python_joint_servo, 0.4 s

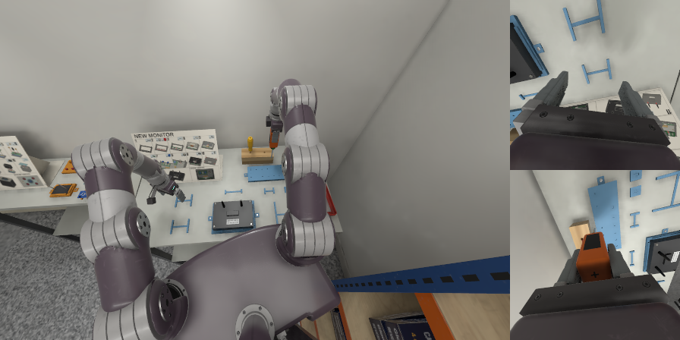R joints 22 56 5 67 1 52 -90, 544 -381 264, 0 1 -100, -92 38 0, 46. L joints -3 68 -9 96 0 24 -41, 503 164 147, 1 0 -100, 70 72 0, 94. Torso joints 890. Base. Camera 1 -32 933, 50 -23 -84, -41 -91 0
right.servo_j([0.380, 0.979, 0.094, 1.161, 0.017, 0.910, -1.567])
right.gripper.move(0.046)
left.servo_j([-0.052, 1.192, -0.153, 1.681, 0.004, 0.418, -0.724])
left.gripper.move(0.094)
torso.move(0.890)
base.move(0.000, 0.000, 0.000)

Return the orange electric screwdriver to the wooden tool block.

right.servo_j([0.386, 0.944, 0.106, 1.200, 0.020, 0.888, -1.576])
right.gripper.move(0.036)
left.servo_j([-0.054, 1.169, -0.146, 1.717, 0.003, 0.393, -0.721])
base.move(0.069, 0.007, -0.001)
